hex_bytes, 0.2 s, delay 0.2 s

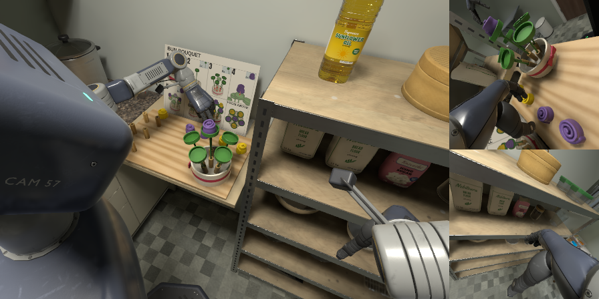R 274 413 180, -3 99 17, 86 -7 51, 96, tips 15 -12 123, 21 106 124, 4 106 125, -13 107 122, -28 104 102. L -61 593 728, 22 96 15, -60 1 80, 53, tips 15 -13 124, 24 -81 125, 7 -81 125, -10 -40 66, -21 -39 60. Base. Camera 699, 2 72 69, 100 -3 0

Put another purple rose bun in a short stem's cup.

80080080080080080000080080080080080080080080080080080080080080080080B80C81C800800800716800800800800800800800800800800800800800800800800800800
